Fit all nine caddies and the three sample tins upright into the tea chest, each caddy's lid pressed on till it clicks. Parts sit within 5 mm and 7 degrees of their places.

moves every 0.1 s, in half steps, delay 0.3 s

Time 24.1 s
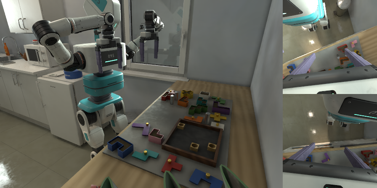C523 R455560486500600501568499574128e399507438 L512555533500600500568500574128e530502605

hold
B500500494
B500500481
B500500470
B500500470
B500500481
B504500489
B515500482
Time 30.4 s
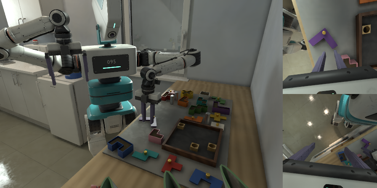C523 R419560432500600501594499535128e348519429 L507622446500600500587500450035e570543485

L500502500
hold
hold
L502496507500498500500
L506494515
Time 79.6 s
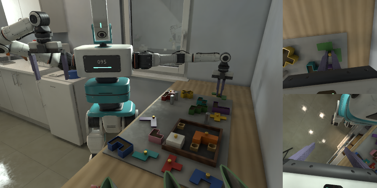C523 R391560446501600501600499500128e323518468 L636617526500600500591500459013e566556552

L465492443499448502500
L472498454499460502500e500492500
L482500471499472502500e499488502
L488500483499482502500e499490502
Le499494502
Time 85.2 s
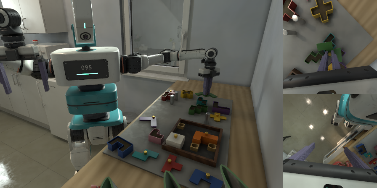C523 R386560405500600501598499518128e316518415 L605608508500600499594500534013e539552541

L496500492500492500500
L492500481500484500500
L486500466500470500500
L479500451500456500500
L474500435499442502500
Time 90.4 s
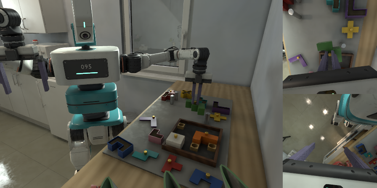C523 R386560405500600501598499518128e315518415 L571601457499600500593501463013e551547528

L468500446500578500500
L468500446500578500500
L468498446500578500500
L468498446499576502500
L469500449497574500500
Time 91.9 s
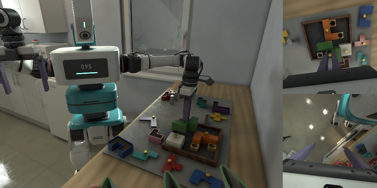C523 R386560405500600501598499518128e315518415 L551606423499600500451500413013e564548496

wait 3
L500502500
L500506500
L500508500
L500510500
L500510500
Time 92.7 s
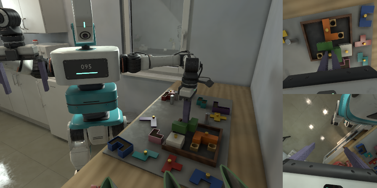C523 R386560405500600501598499518128e315518415 L551607423500600500451500413013e564548497

L500508500
L500508500
L500510500
L498510499
L500510500
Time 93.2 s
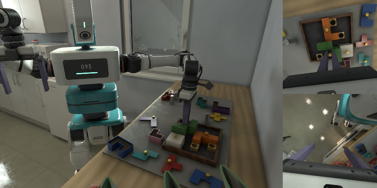C523 R386560405500600501598499518128e315518415 L551610423500600500451500413013e564548497

L500510500
L500510500
L500510500
L500510500
L500508500
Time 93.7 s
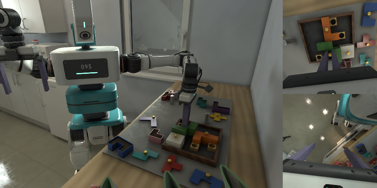C523 R386560405500600501598499518128e315518415 L551613423500600500451500413013e564548497

L500508500
L500510500
L500510500
L500510500
L500510500
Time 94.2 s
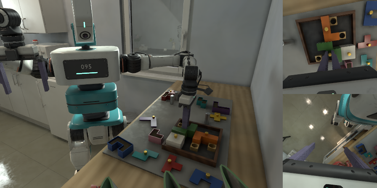C523 R386560405500600501598499518128e315518415 L551616423500600500451500413013e564548497

L498508499500500500511
hold
hold
hold
hold
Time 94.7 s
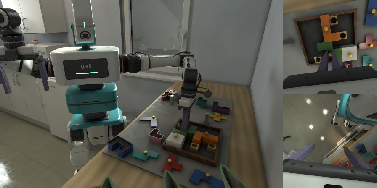C523 R386560405500600501598499518128e315518415 L551619423500600500451500413013e564548497

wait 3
L502488501
L499476502
L489470494
L480468487
L462480474
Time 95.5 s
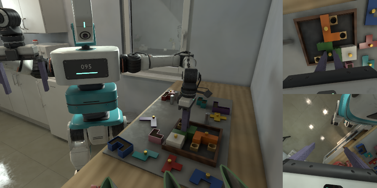C523 R386560405500600501598499518128e315518415 L551617423500600500451500413024e564548497

L442494463500500500512
L424500452e505508421
L408500442500498500500e500506402
L400500436500498500500e491506387
L399500435e480508384
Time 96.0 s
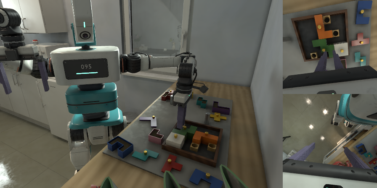C523 R386560405500600501598499518128e315518415 L543611418500600500451500413024e565549489

L402500438e473508391
L408500442499498502500e467506402
L425504453e466502419
L444510465
L466522479
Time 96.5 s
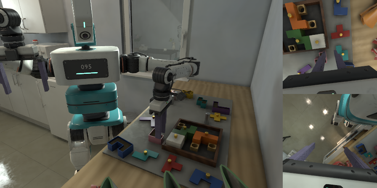C523 R386560405500600501598499518128e315518415 L516611400500600501452501412036e561551460

L481532488
L494530495
L498520499
L500510500
hold
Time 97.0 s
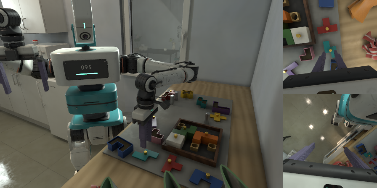C523 R386560405501600501598499518128e316518415 L502616392500600500452500412036e555553445

hold
L500508500
L500520500
L500532500
L500540500
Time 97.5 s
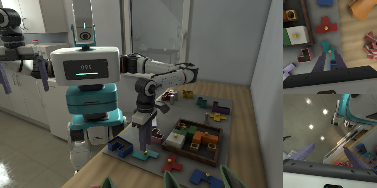C523 R386560405500600501598499518128e316518415 L502619392500600500452500412036e555555445

L500534500
L500524500
hold
L500504500
L500500500500500500464
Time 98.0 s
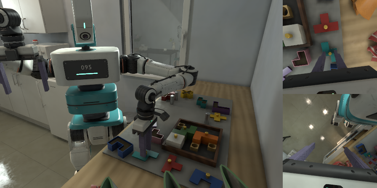C523 R386560405501600501598499518128e315518415 L502627392500600500452500412036e555558445

hold
hold
hold
hold
hold
